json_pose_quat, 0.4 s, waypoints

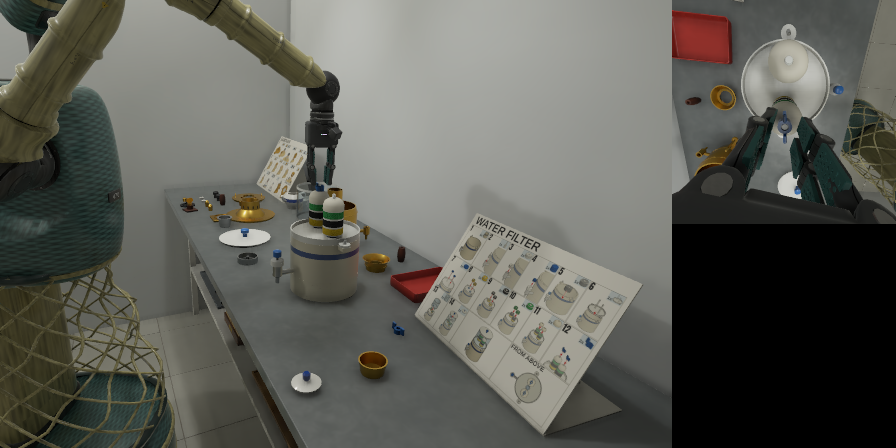R 758 33 313, 0 0 -100, -96 -29 0, 30. Base. Camera 831 -1135 557, -2 95 -31, 100 3 4
{"arm": {"position": [0.758, 0.033, 0.313], "rotation": [0.001, 0.802, -0.597, -0.001], "gripper": 0.030}, "base": [0.000, 0.000, 0.000]}

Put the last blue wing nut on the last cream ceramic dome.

{"arm": {"position": [0.799, -0.019, 0.363], "rotation": [-0.001, 0.814, -0.581, 0.000]}}
